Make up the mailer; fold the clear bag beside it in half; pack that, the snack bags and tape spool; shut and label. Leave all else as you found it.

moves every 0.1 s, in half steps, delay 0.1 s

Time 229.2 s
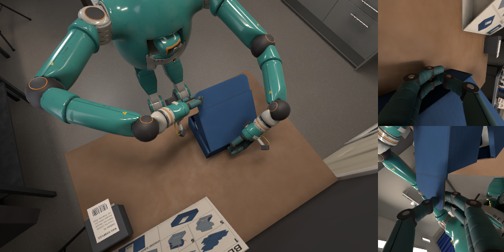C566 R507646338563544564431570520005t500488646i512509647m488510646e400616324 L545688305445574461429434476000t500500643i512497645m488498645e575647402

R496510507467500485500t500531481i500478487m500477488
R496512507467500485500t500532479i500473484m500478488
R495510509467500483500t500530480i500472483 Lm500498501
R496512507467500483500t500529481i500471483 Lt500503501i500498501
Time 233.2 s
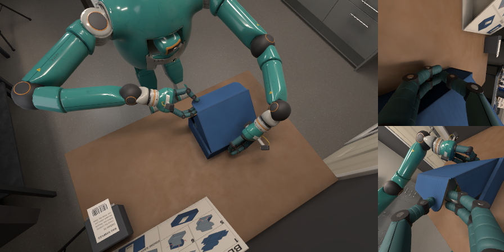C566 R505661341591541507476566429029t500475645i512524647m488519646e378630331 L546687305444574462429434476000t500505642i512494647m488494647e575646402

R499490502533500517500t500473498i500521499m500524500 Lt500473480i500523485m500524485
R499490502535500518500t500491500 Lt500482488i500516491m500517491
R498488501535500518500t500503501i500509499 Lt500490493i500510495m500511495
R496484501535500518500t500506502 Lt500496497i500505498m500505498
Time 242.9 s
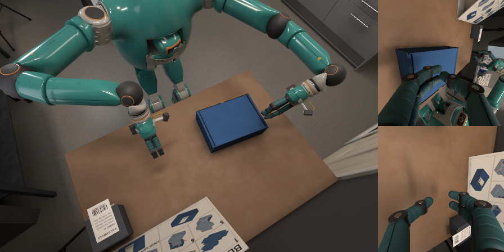C566 R468666297521589459538453420030t500476645i512523647m488523647e382610331 L576663335429565472440424477000t500506642i512494647m488494648e590637419

R420502435476496487500 Lt500472481i500524485m500524484
R418500434476496489500 Lt500480487i500518490m500518489
R418500436478498490500 Lt500488493i500512494m500512494
R418504436480498490500 Lt500494496i500506497m500507497
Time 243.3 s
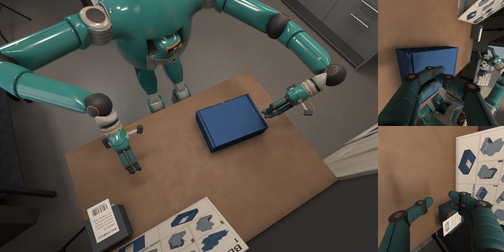C566 R450666283529578445535437431030t500476645i512523647m488523647e365610342 L576663335429565472440424477000t500497638i512499644m488500644e590637419

R417512438484498491500 Lt500499500i500502500m500502500
R417520440487500494500 Lt500505502i500497502m500498502
R418526443493500496500 Lt500508503i500495502m500496502
R417532446497500497500 Li500496502m500496502
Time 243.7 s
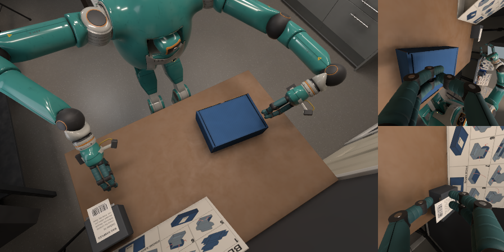C566 R432668269534568436532427440030t500476645i512523647m488523647e356608351 L576663335429565472440424477000t500499640i512497645m488498646e590637419

R419534449
R445524466
R479508486 Lt500498500i500502499m500502499
Lt500485493i500513493m500513493
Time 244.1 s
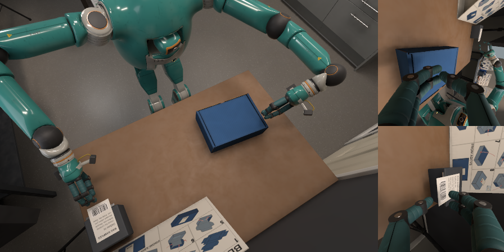C566 R416674259535567435531426441030t500476645i512523647m488523647e354608353 L576663335429565472440424476000t500506642i512494647m488494647e590637419

R502500501 Lt500474484i500522487m500523486
Lt500474483i500522487m500522486
Lt500483489i500515491m500515491
Lt500490494i500509495m500510495
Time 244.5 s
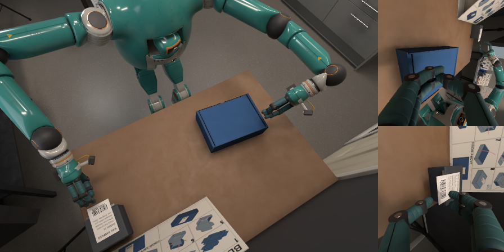C566 R416674259535567435532426441030t500476645i512523647m488523647e354608353 L576663335429565472440424477000t500498639i512499644m488499644e590637419

Lt500497497i500504498m500505498
Lt500502501i500500501m500500501
R501502502 Lt500508503i500495503m500496503
Lm500496502
hold
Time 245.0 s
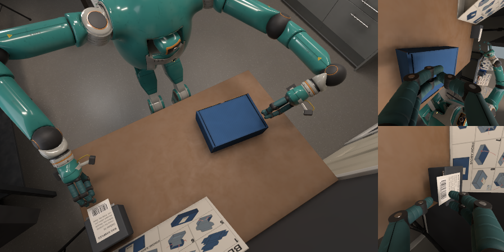C566 R416674259535567435532426441030t500476645i512523647m488523647e354608353 L576663335429565472440424477000t500501640i512496646m488497647e590637419

hold
R512516485500498500500t500505500i500495500m500495500 Li500499500
R523532469 Lt500489495i500509495m500509495
R524538465t500505500i500495500m500495500 Lt500477486i500519489m500519489
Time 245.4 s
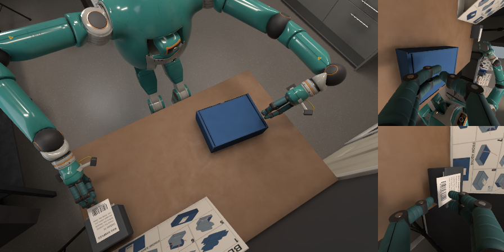C566 R418677257536567435532426441025t500478645i512521647m488521647e355609352 L576663335429565472440424477000t500505642i512494647m488495647e590637419

R518530472t500505500i500495500m500495500e527514470 Lt500472480i500524485m500524485
R511516484t500505500i500495500m500495500e517506482 Lt500481487i500517490m500518490
Rt500505500i500495500m500495500 Lt500489493i500511495m500511495
Rt500505500i500495500m500494500 Lt500495497i500505498m500506498
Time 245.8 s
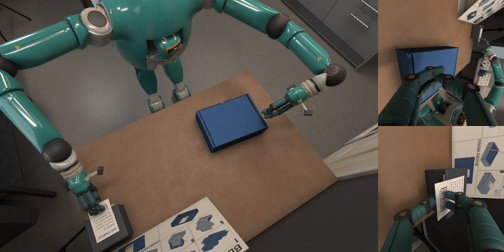C566 R421682252536567435532426441014t500484645i512515647m488515647e360613345 L576663335429565472440424476000t500497639i512499644m488500644e590637419

Rt500505500i500494500m500494500 Lt500501500i500500501m500501500
Rt500505500i500494500m500494500 Lt500506502i500496502m500497502
Rt500505500i500499499m500499499 Lt500507502i500495502m500495502
Rt500502499i500496498m500496498
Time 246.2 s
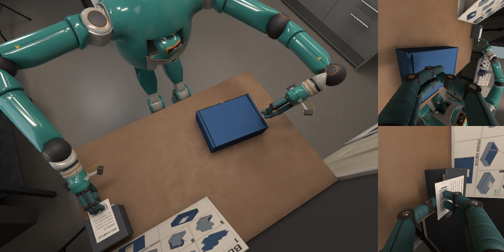C566 R421682252536567435532426441007t500488646i512512648m488512648e360613345 L576663335429565472440424477000t500501640i512497646m488498646e590637419

Rt500505497i500494497m500493497 Lt500506502
Rt500505497i500493497 Lt500504502
R500502500i500494498 Lt500496499i500504498m500504498
R496490505i500494498 Lt500482491i500515492m500515492
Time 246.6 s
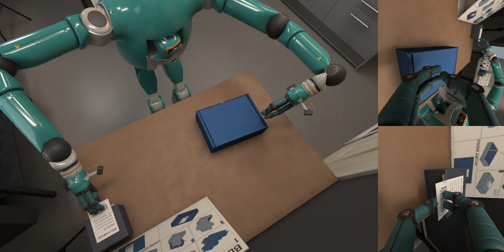C566 R421681252536567435532425441004t500490645i512511647m488512647e360613346 L576663335429565472440424477000t500506642i512493647m488494647e590637419

R495476509t500503499 Lt500473482i500523486m500524485
R494468515t500503499i500495498m500494498 Lt500476484i500520488m500521487
R494464515t500504499i500496499 Lt500485491i500513493m500514493
R498478508t500504498 Lt500492495i500508496m500508496
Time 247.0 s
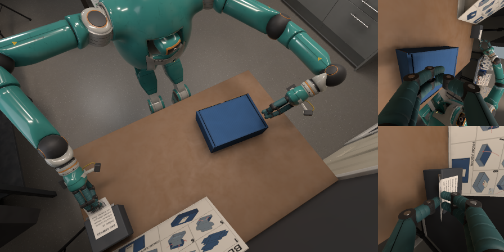C566 R420676254536567435532426441000t500492644i512507645m488507646e358611348 L576663335429565472440424477000t500497639i512499644m488499644e590637419

R499494502t500505498i500496499m500496499 Lt500498498i500503499m500504499
Ri500495499 Lt500503501i500499501m500499501
Ri500495498 Lt500507503i500495503m500496503
R500500500t500506498 Lt500507503m500496502
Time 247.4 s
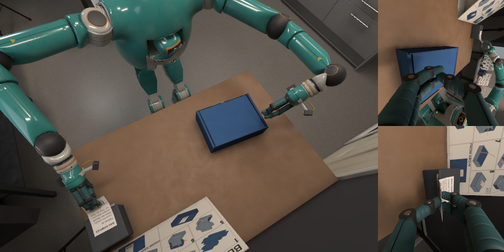C566 R420675255536567435532426441000t500493644i512507646m488507646e357610349 L576663335429565472440424477000t500500640i512497645m488497646e590637419

Rm500496498
R502478509
R503438526i500495498m500495498 Lt500497498i500504498m500503498
R517420544 Lt500483490i500515492m500514492
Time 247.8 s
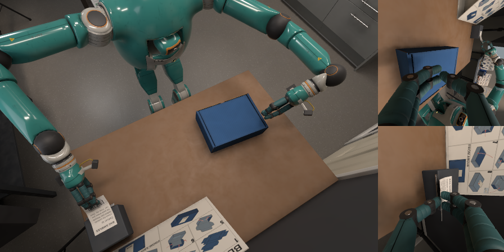C566 R420671256536567435532426441000t500493644i512507646m488507646e357610350 L576663334429565472440424476000t500506642i512493647m488494647e590637419

R539432556 Lt500473482i500524486m500523486
R560456562500502500500 Lt500476485i500520488
R576478564498504499500 Lt500486491i500513493m500514493
R582490564498504499500 Lt500492495i500508496m500508496
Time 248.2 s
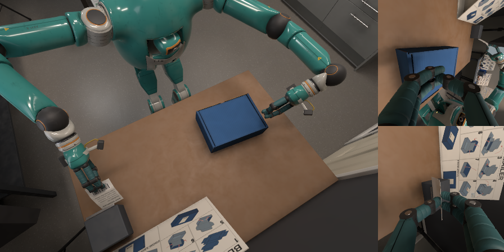C566 R430658269535567434531425441000t500493644i512507646m488507646e354606355 L576663335429565472440424477000t500497639i512499644m488499644e590637419

R584494564500504500500 Lt500498499i500503499m500504499
R582494566500504500500 Lt500503501i500498501m500499501
R584492566500504500500e541506455 Lt500508503i500495502m500495502
R584492564500504500500 Li500495502m500496502
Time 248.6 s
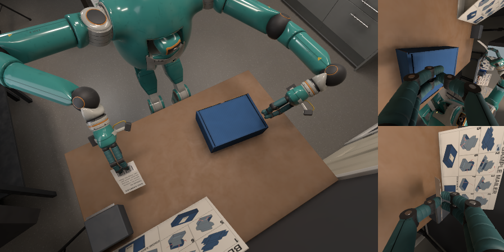C566 R448656283533566432529425441000t500493644i512507646m488507646e359607348 L576663335429565472440424476000t500500640i512497645m488497646e590637419

R584492564498504499500
R582494566500504500500
R582492566500504500500 Lt500496499i500504498m500504498
R582492566500504500500e597506448 Lt500482491i500515492m500515492
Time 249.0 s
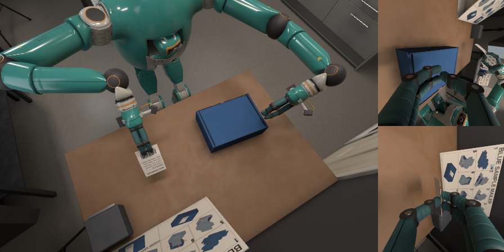C566 R467654297531565431527424440000t500493644i512507646m488507646e372610336 L576663335429565472440424476000t500506642i512493647m488494647e590637419

R582492564498504499500e608504453 Lt500472482i500524486m500524485
R585494562498504499500e619504460 Lt500476484i500520488m500521487
R587496561 Lt500485490i500514492m500514492
R589494555500502500500 Lt500492495i500508496m500509496
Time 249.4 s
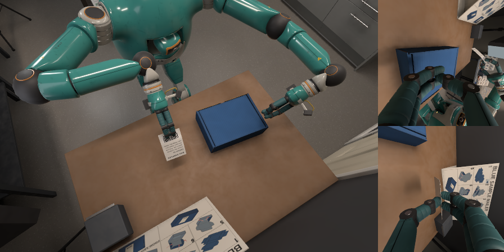C566 R485653310529565429525424440000t500493644i512507646m488507646e396611326 L576663335429565472440424476000t500497639i512499644m488499644e590637419

R592498550500504500500 Lt500498498i500503499m500504499
R596502543 Lt500503501i500499501m500499501
R598504537 Lt500507503i500495503m500496503
R600504529 Lt500507503m500496502
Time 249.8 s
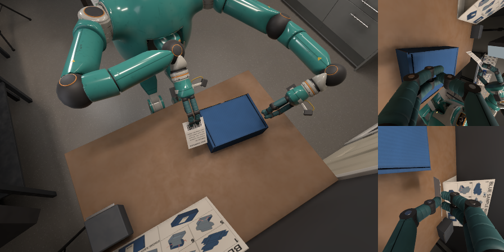C566 R506653321527565429524424440000t500493644i512507646m488507646e423612323 L576663335429565472440424477000t500500640i512497645m488498646e590637419

R601506523 Lt500506502
R602508522
R602508522 Lt500497498i500504498m500503498
R602508522 Lt500483491i500515492m500514492
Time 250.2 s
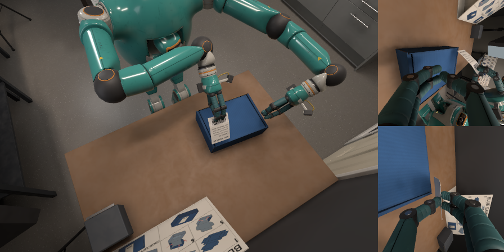C566 R529654326527565429524424440000t500493644i512507646m488507646e446614329 L576663335429565472440424476000t500506642i512493647m488494647e590637419

R602506520 Lt500473482i500523485m500523485
R579506515 Lt500477484i500520487m500520487
R537502508 Lt500486491i500513493m500514493
Lt500492496i500507497m500508497
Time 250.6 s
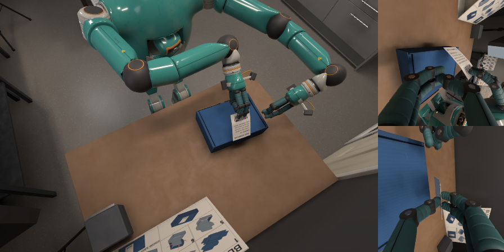C566 R547656329527565429524424440000t500493644i512507646m488507646e464615338 L576663335429565472440424477000t500498638i512499643m488500644e590637419

R499500498 Lt500498499i500503500m500503500
Lt500503501i500498501m500499501
Lt500508503i500495502m500495502
Lm500496502
R490502506
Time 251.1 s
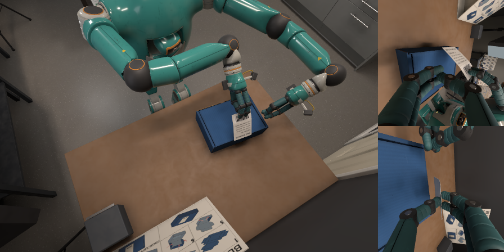C566 R548656329528565429524424440000t500493644i512507646m488507646e464615339 L576663335429565472440424477000t500501640i512497646m488497646e590637419

R475508514
R469516521 Lt500496499i500504499m500504498
R473522524 Lt500482491i500514493m500515492
R479526525 Lt500472482i500523486m500524485
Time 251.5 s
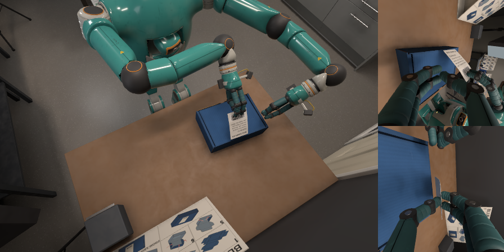C566 R543657332528565429524424440000t500493644i512507646m488507646e462616337 L576663335429565472440424477000t500505642i512494646m488495647e590637419

R484530529 Lt500476484i500520488m500521487
R488532530e509498506 Lt500485490i500514492m500514492
R491534526e510490509 Lt500492495i500508496m500509496
R491534525e511506507 Lt500498498i500503499m500504499
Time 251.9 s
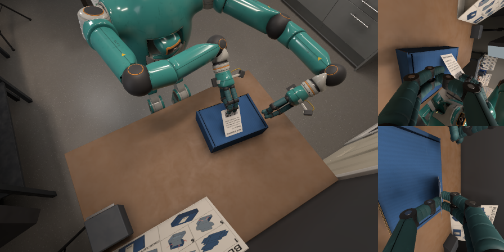C566 R540664338528564429524424440000t500493644i512507646m488507646e463617337 L576663335429565472440424476000t500498639i512499644m488499644e590637419

R492538521 Lt500503501i500499501m500499501
R493538517 Lt500507502i500495502m500496502
R494534513e509512506 Lt500507503i500496502m500496502
R495528509e507502506 Lt500506502
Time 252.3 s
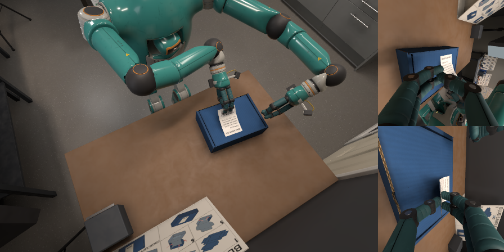C566 R538672342528564429524424440000t500493644i512507646m488507646e465620339 L576663335429565472440424476000t500501640i512496645m488497646e590637419

hold
Lt500502501
R500500500 Lt500489495i500510495m500509495
Lt500477486i500520489m500519488
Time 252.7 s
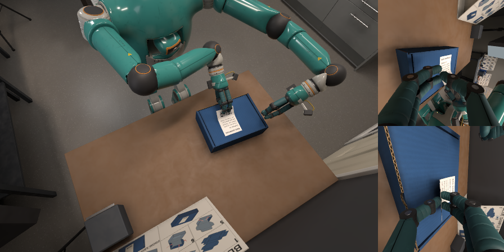C566 R537675344528564429524424440000t500493644i512507646m488507646e465620339 L576663335429565472440424476000t500506642i512494647m488495647e590637419

L476506496t500472481i500524486m500524485
L436518491499500502500t500481487i500517490m500517490
L409526486t500489493i500510495m500511495
L400526485t500495497i500505498m500506498
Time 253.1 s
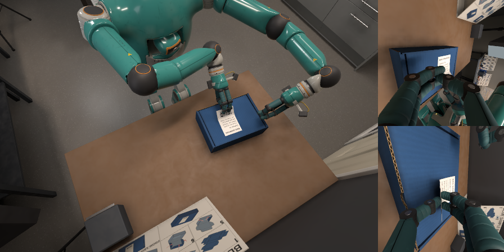C566 R537675344528564429524424440000t500493644i512507646m488507646e465620339 L569665333429564472440424477000t500497639i512500644m488500644e590639420

L409534484t500501500i500501500m500501500
L422550481t500506502i500496502m500496502
L446552483t500507503i500495502m500495502
L474540491i500495502m500496502
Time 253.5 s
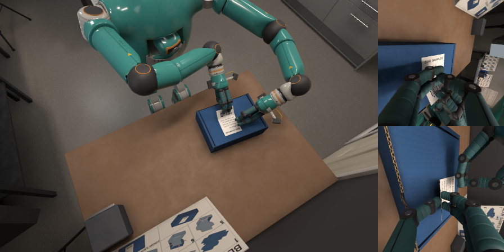C566 R537675344528564429524424440000t500493644i512507646m488507646e465620339 L550673330429564472440423477000t500500640i512498645m488498645e588646419

L492530498
L496532501t500505502
L496536501t500505502m500495502
Rt500507497m500496499
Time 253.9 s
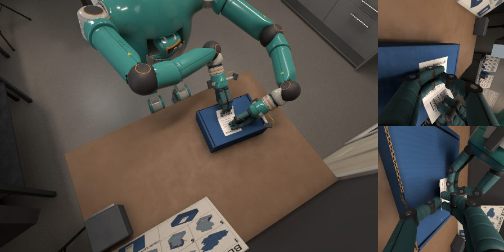C566 R537675344528564429524423440000t500493645i512507646m488507646e465620339 L547678328429564471440423477000t500503641i512499645m488500645e587649419

Li500491503
Lt500503501m500491503
hold
Rt500504498i500497499m500497499 Lt500503501
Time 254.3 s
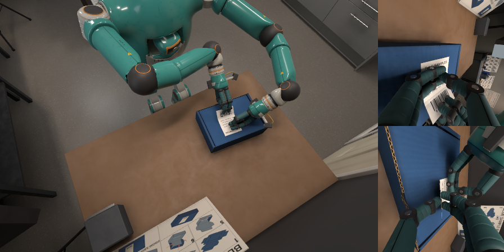C566 R537675344528564429524424440000t500493645i512507646m488507647e465621339 L547679328429565471440424477000t500505641i512501644m488501645e587649419

R501496498t500500499i500499500m500500499 L492530498t500504501i500490503
Rt500498500i500502500m500502500 Li500489504m500490504
Rt500497500i500503500m500503500 Li500489504
Rt500497500i500505500m500505500
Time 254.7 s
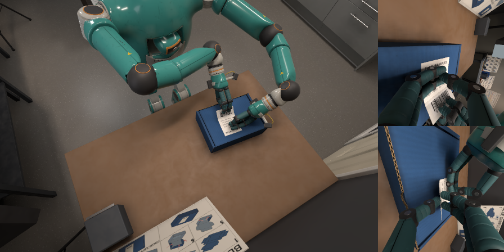C566 R537675344528564429524424440000t500491645i512507646m488507646e465620339 L547679328429565471439424477000t500506640i512502644m488502644e587649419

Rt500494500i500507500m500507500 Li500488504
Rt500494500 Lt500504502
Rt500494499
R499500502t500496499
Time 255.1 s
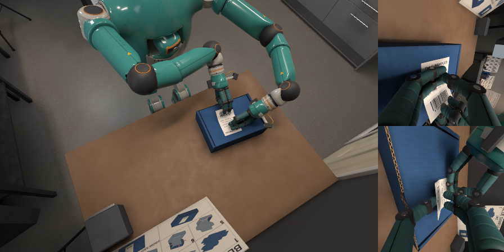C566 R537675344528564429524423440012t500485646i512513646m488514646e465620339 L547679328429565471439424477000t500506640i512502644m488502645e587649419

R496500507
R494500515
R493498517t500501500e510490509
R492500523e511480511 L499528502
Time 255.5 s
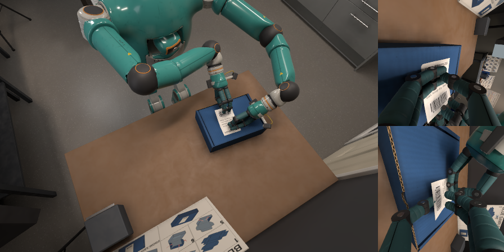C566 R537675345528564428523423440017t500480645i512515646m488515646e466620339 L546679328429564471440424477000t500507640i512503643m488502645e587649418

R490500528t500501500e513478514
R487498534t500501499e514474516
R485496539t500501499e516470519
R489498524t500501500e512476516
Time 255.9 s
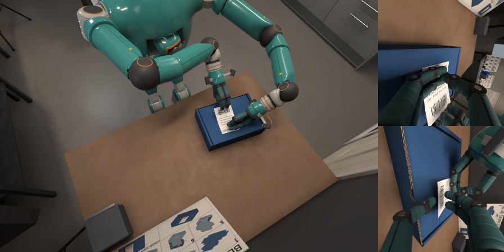C566 R535675350528564429523423440016t500482645i512515646m488515646e468616342 L546679328429564471440423477000t500507640i512503643m488503645e587649419

R498502508i500501500e506488508
hold
hold
hold
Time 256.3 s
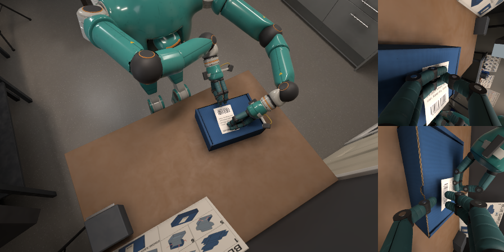C566 R534674354528564429524423440015t500483645i512515646m488515646e469612344 L546679328429564471440423478000t500507640i512503643m488503645e587649419

hold
hold
R502502494
hold
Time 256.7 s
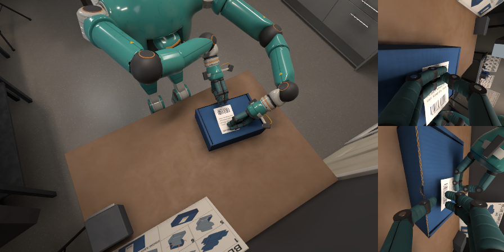C566 R534674354528564429524423440015t500483645i512516646m488515646e469612344 L546679328429564471440423478000t500507640i512503643m488503645e587649419

Lm500489503
R503502497
hold
hold
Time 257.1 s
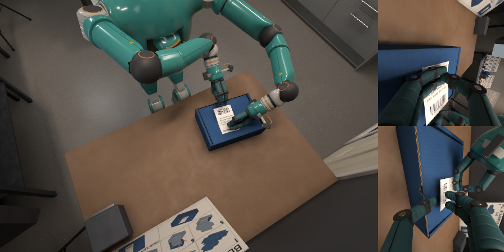C566 R534674353528564429524423440015t500483645i512516646m488515646e469612343 L546679328429564471440423478000t500507640i512503643m488503644e587649419

R501470488513504506500t500504500i500497500m500496500
R503446472524508511500t500505500i500496500
R515470446528506510500t500505500m500495500
R524512428526502509500t500505500i500496500m500495500
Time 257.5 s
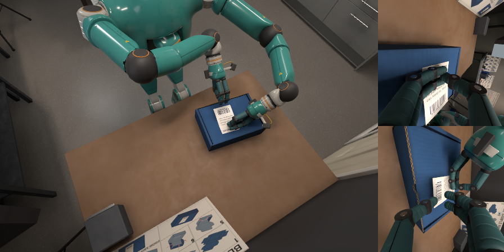C566 R534668351523571434524430433010t500486645i512514646m488513646e466609341 L546679328429564471440423478000t500507640i512503643m488503644e587649419

R521536437519500507500t500505500i500496500m500495500
R514544462510500503500t500505500i500496500m500495500
R509546482504500501500t500505500i500496500m500495500 Lt500502502
R507542489502500501500t500503500i500496500
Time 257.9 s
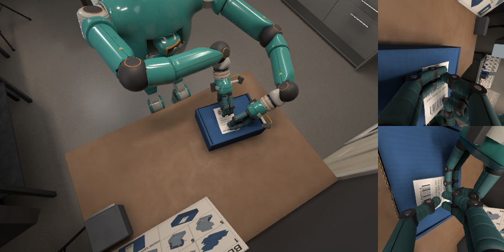C566 R537674339519581445527442423000t500492645i512509646m488507647e461613337 L546679328429564471440423478000t500507640i512503643m488503644e587649419

R504526495i500496500
R501514496t500506497i500494498m500493497
Rt500516491i500485493m500483492
Rt500525482i500477486m500475485 Li500487504
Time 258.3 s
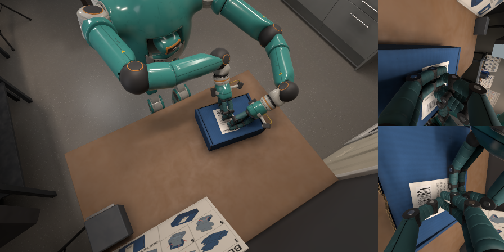C566 R538679338519582445527442423000t500498644i512507647m488506647e462616337 L545679328429564471440423478000t500507640i512503643m488503644e587649419

Rt500527480i500476485m500474484
R501506498t500520486i500481490m500478488
R499508502t500512492i500488494m500484492
R495508511t500506496i500494497m500489495
